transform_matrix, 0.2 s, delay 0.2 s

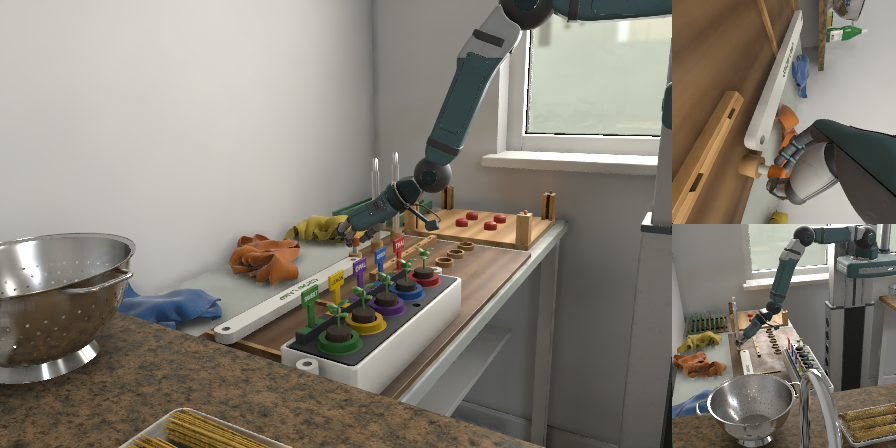R 196 -670 73, -39 -59 -71, 83 -55 0, 17, tips 15 30 124, 21 62 126, 4 63 125. Base. Camera 1188 -27 427, -79 -56 -26, -57 82 -4
matrix: 0.393 0.833 -0.391 0.196 0.586 -0.554 -0.591 -0.670 -0.708 0.003 -0.706 0.073; gripper: 0.017; thumb: 0.015 0.030 0.124; index: 0.021 0.062 0.126; middle: 0.004 0.063 0.125
base: 0.000 0.000 0.000

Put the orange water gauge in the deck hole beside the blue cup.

matrix: 0.392 0.833 -0.390 0.196 0.586 -0.553 -0.592 -0.670 -0.709 0.003 -0.705 0.071; gripper: 0.000; thumb: 0.015 0.034 0.124; index: 0.021 0.057 0.125; middle: 0.004 0.060 0.125
